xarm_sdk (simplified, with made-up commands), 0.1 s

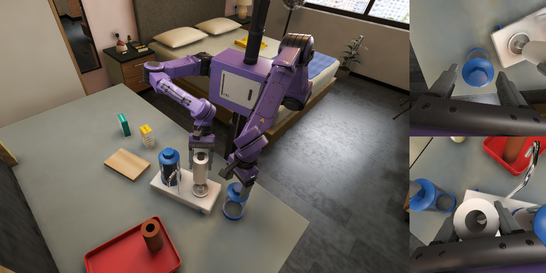R 528 70 191, 48 31 -82, 54 -84 0, 61. L 538 227 212, 6 -3 -100, -43 -90 0, 73. Base. Camera 949 352 834, -61 -39 -69, -57 82 4
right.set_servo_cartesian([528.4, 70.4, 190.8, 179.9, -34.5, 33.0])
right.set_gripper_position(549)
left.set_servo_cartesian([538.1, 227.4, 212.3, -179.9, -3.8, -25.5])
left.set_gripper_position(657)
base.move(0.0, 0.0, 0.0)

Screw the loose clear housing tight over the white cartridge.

right.set_servo_cartesian([545.5, 86.8, 180.5, 179.8, -35.5, 35.0])
right.set_gripper_position(459)
left.set_servo_cartesian([514.2, 230.3, 204.2, -180.2, 0.1, -26.0])
base.move(0.1, 0.0, 0.0)
